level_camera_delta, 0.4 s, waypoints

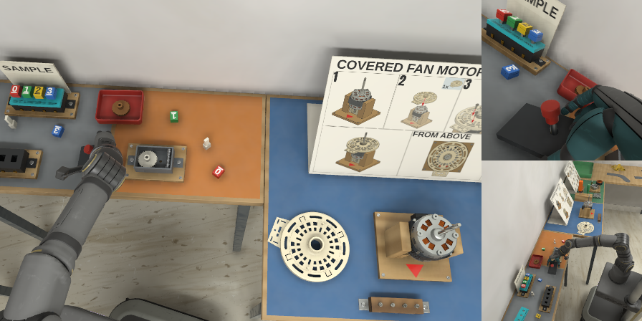R -286 926 378, -30 95 1, 4 0 100, 47, tips 12 -2 105, 13 80 106, 6 36 62. Base. Camera 959, 4 93 37, 100 -4 0

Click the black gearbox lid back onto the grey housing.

R498500500500500500492t500508500i500493500m499500499 B500500500
